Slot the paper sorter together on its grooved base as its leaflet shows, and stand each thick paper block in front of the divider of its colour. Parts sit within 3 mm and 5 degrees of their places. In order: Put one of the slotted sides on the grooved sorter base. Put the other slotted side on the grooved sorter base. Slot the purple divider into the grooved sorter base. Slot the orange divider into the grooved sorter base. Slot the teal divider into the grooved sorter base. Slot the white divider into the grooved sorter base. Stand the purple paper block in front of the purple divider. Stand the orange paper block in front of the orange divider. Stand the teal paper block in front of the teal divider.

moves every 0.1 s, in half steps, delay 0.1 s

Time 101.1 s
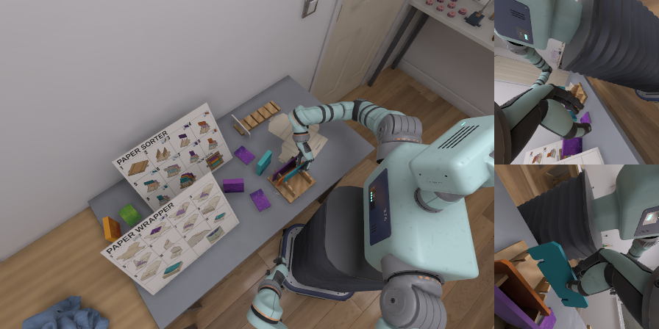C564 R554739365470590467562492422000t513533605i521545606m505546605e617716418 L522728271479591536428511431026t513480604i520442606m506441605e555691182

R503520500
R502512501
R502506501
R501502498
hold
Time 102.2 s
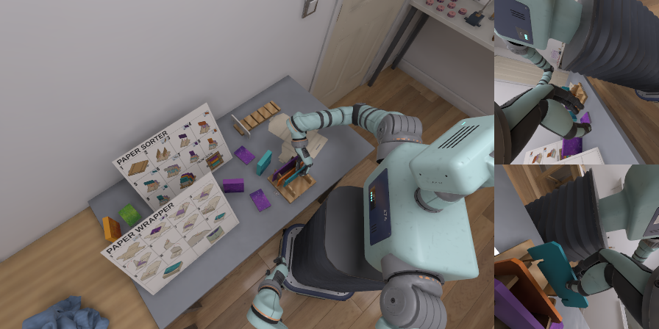C564 R555745365472590468562491422000t513533605i521545606m505546605e617718417 L522728271479591536428511431026t513480604i520442606m506441605e555691182

R503508500e502510491
R503508500
R503508500
R501508498
R501506498
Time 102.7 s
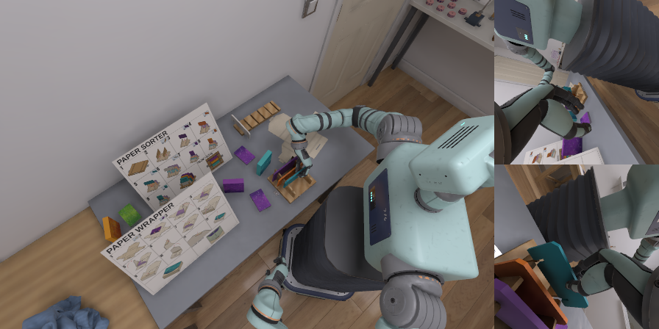C564 R555748364472591468561491422000t513533605i521545606m505546605e618720415 L522728271479591536428511431026t513480604i520442606m506441605e555691182

R502506501
R502508501
R503508500
R503508500
R502508501
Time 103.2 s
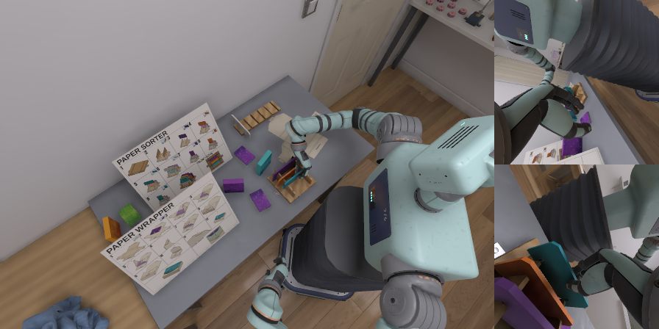C564 R555751364472591468561491422000t513533605i521545606m505546605e619721414 L522728271479591536428511431026t513480604i520442606m506441605e555691182

R502508501
R503508500
R501508498
R501508498
R503506500502500501500
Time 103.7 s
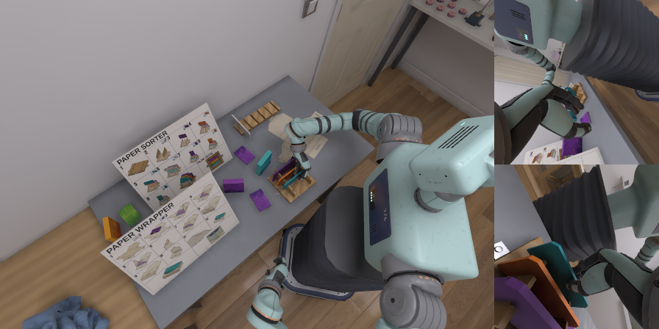C564 R555754364472591468561491422000t513533605i521545606m505546605e619723412 L522728271479591536428511431026t513480604i520442606m506441605e555691182

R503506500505500504500
R503508500506500505500
R504508498508500506500
R504506498508500506500
R502508497508500506500
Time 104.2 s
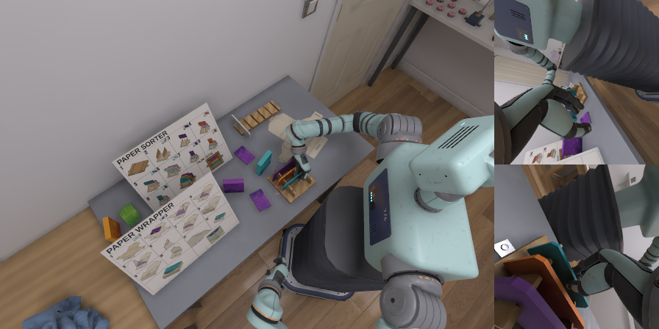C564 R555757364469591473562498421000t513533605i521545606m505546605e621724411 L522728271479591536428511431026t513480604i520442606m506441605e555691182

R504508498506500505500
R503508500505500504500e508512486
R503506500e505510486
R503502500e502504494
hold
